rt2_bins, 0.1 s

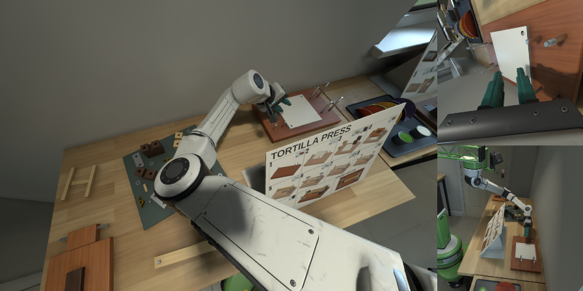R 814 -191 113, 0 -79 -61, -1 61 -79, 26. Base. Head -17 63. Camera 503 176 558, 43 -13 -89, -29 -96 0

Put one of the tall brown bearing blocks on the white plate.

0 128 128 137 128 128 128 185 128 128 128 128 128
